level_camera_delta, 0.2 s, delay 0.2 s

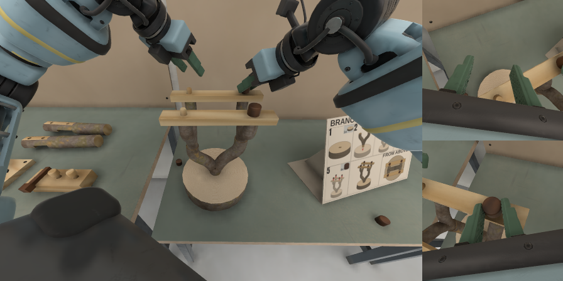R 94 140 369, -38 67 64, 86 0 51, 26. L -55 111 418, 40 74 54, 80 0 -60, 54. Base. Head 29 42. Camera 504, 0 67 74, 100 0 0

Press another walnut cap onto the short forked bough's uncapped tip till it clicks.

R500507500500500500474
